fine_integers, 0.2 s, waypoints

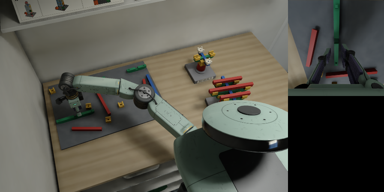R 715 476 74, 0 -1 -100, 100 3 0, 30. Base. Camera -95 398 1250, 54 -20 -81, -33 -94 1
71501,47635,7414,21898,22471,-163,3041,0,0,0

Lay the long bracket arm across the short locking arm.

71624,47684,6782,21933,22438,-67,3043,3,-44,1
